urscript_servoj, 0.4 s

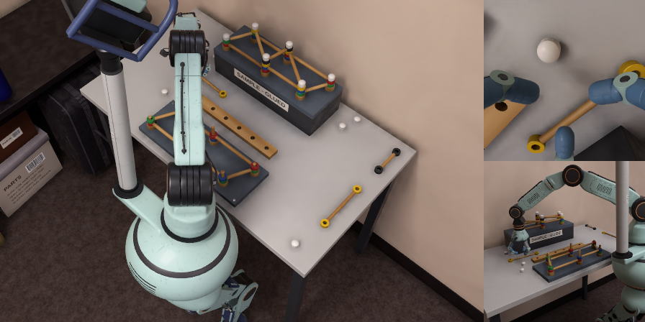R joints -47 55 68 -6 53 39, 410 467 59, -1 -1 -100, 98 20 -2, 46, tips 0 -31 133, 26 15 133, -27 16 132. Torso joints 288. Base. Camera -475 -614 1576, 40 38 -83, 68 -74 -1
servoj([-0.8230, 0.9596, 1.1827, -0.1060, 0.9329, 0.6839])
rq_move(173)
set_thumb([0.000, -0.031, 0.133])
set_index([0.026, 0.015, 0.133])
set_middle([-0.027, 0.016, 0.132])
set_torso([0.288])
set_base([0.000, 0.000, 0.0000])

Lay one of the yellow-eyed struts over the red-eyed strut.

servoj([-0.7613, 1.1050, 0.9554, -0.1020, 0.9962, 0.8557])
rq_move(172)
set_thumb([0.000, -0.032, 0.133])
set_middle([-0.028, 0.017, 0.132])
